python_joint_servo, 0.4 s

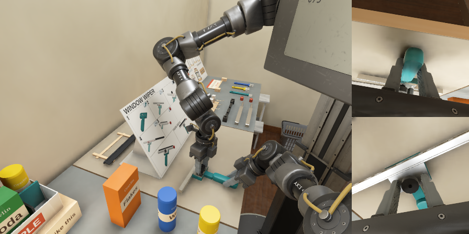R joints 64 21 -116 110 -64 -34 57, 332 -157 36, 0 1 -100, -87 -49 -1, 38. L joints 42 6 -124 104 9 -68 74, 260 -76 18, 38 -42 -83, 75 67 0, 25. Torso joints 893. Base. Camera 630 346 594, -30 -81 -51, -94 34 2
right.servo_j([1.126, 0.370, -2.021, 1.920, -1.109, -0.598, 0.993])
right.gripper.move(0.038)
left.servo_j([0.736, 0.113, -2.160, 1.819, 0.160, -1.192, 1.299])
left.gripper.move(0.025)
torso.move(0.893)
base.move(0.000, 0.000, 0.000)

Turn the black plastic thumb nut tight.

right.servo_j([1.194, 0.330, -2.140, 1.927, -1.010, -0.568, 0.122])
left.servo_j([0.736, 0.112, -2.163, 1.817, 0.164, -1.190, 1.299])
left.gripper.move(0.001)
